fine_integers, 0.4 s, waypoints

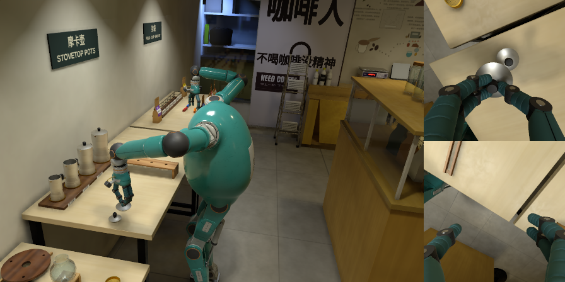R 196 -491 1107, -1 -1 -100, 58 -82 0, 100, tips 0 -60 145, 12 58 146, -12 58 147. L 310 449 942, -2 1 -100, 91 -42 -2, 6, tips 0 12 145, 12 -12 146, -12 -10 147. Base. Camera -205 1543 1734, 12 -91 -39, -99 -15 5
19584,-49058,110734,29935,9497,-235,10049,0,-5954,14530,1152,5807,14644,-1151,5804,14664,31016,44890,94239,-26346,-16744,186,566,0,1214,14489,1151,-1172,14635,-1152,-951,14666,0,0,0

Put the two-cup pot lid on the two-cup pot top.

19580,-49037,110748,29937,9496,-237,10108,0,-6013,14566,1151,5789,14635,-1152,5848,14648,30977,44909,94180,-26344,-16745,188,0,0,437,14102,1152,-569,14434,-1152,-345,14400,-47,460,-185
